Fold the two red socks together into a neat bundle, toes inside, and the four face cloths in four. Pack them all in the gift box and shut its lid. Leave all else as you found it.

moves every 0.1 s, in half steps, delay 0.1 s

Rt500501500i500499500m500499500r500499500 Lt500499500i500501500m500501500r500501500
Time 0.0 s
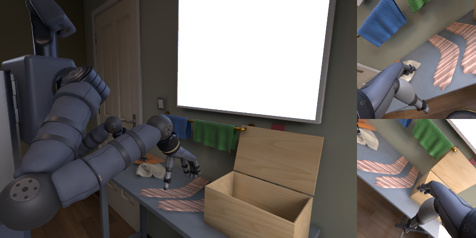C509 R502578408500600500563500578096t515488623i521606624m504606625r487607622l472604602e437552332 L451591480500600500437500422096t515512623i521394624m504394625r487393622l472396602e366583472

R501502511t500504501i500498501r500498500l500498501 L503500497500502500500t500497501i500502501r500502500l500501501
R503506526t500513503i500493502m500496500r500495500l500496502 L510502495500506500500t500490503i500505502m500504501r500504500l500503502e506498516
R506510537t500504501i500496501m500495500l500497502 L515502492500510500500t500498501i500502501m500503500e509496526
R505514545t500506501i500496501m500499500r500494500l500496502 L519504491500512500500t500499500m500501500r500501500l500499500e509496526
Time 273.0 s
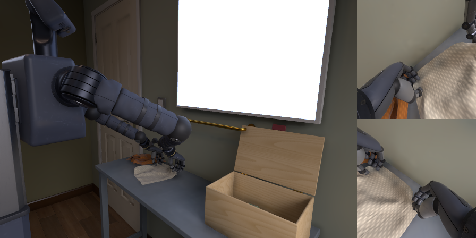C509 R495618525491599511567498574000t516544621i521559624m505558624r487556622l473557609e501539429 L468624563504600503421505439022t515469623i521432625m504431625r488435621l472433609e377538538

Lt500512501m500496500l500492500
Lt500513501
Lt500513501
Lt500512502r500499500
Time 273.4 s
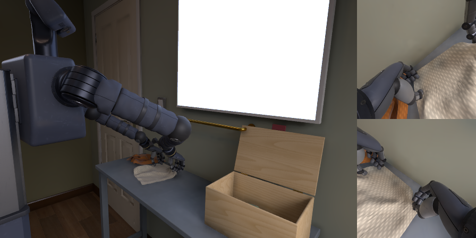C509 R495618525491599511567498574000t516544621i521559624m505558624r487556622l473557609e501539429 L468624563504600503421505439034t515475623i521427625m504426625r488426621l472424609e377538538

Lt500505502i500502500m500502500r500502500l500502500
Lt501496500i500503500r500505500l500505500
Lt502487498i500506499m500503499
L498508499t502481495i500509498m500505498r500504500l500504500
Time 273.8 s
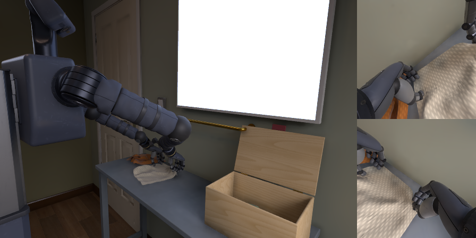C509 R495618525491599511567498574000t516544621i521559624m505558624r487556622l473557609e501539429 L468624563504600503421505439033t514477624i521429625m504428625r488429621l472427609e377538538

Lt502483496m500504499r500503500l500503500
Lt501489497i500506499m500504500r500503500l500503500
L500504500t500496500m500503501r500504500l500503500
Lt500502502i500501501l500503500
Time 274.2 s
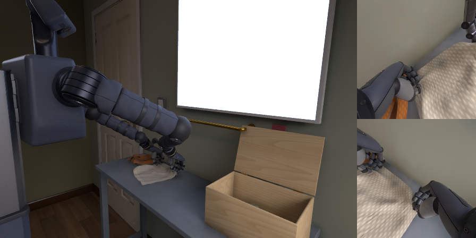C509 R495619525491599511567498574000t516544621i521559624m505558624r487556622l473557609e501539429 L468625563504600503421505439008t517458619i521437623m504433624r488433621l472431609e377538538

Lt499505503r500503500l500504500
L498506499t499506502i500499501r500503500l500504500
L498508499t499505502m500501501r500503500
Lt499506502i500498501r500503500l500502500
hold
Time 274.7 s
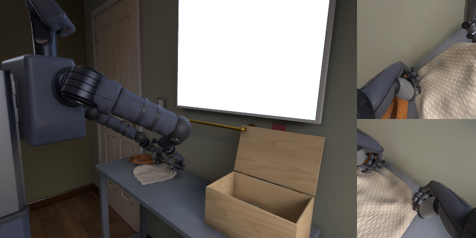C509 R495618525491599511567498574000t516544621i521559624m505558624r487556622l473557609e501539429 L468625563505600503421506439011t516462622i521438624m504435624r488438621l472436609e377539538

Lt500507502i500498501r500499500l500499500
Li500497501m500499500r500497500l500497500
Lt499509502i500499501m500501500r500496500l501496500
Lt499506502i500501500m500504500r499500500l501500500
Lt500500501m500501500r500503500l500503500
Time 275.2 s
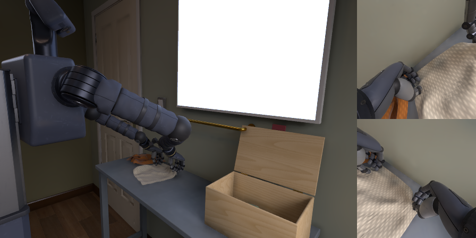C509 R495618525491599511567498574000t516544621i521559624m505558624r487556622l473557609e501539429 L468624563505600503421506439013t515465623i521437625m504435625r488436621l472434609e377539538

L496508499t501491497i500505498m500502499r500504500l500504500
Lt502484494i500509497m500504498r500503500l500503500
Lt502486495r500502500l500502500
hold
